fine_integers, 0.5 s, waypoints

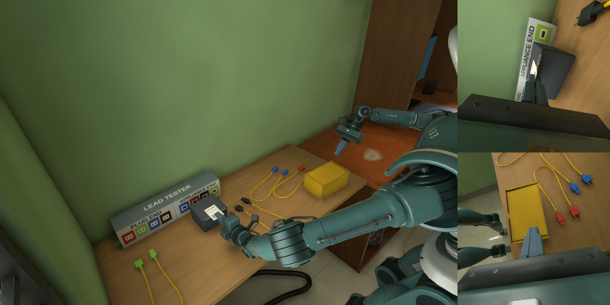R 477 -148 149, 5 61 -79, 100 -8 0, 0. L 581 457 77, 99 0 -12, -12 -1 -99, 0. Base. Camera -38 779 814, 71 -46 -54, -59 -80 -9
47725,-14843,14862,-19278,-17738,-6629,0,58150,45659,7705,-13038,12956,-11521,30,0,0,0

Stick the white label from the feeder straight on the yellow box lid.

47761,-14814,14854,-19281,-17738,-6620,32,55461,43600,11284,-13152,13162,-11479,26,15,5,0
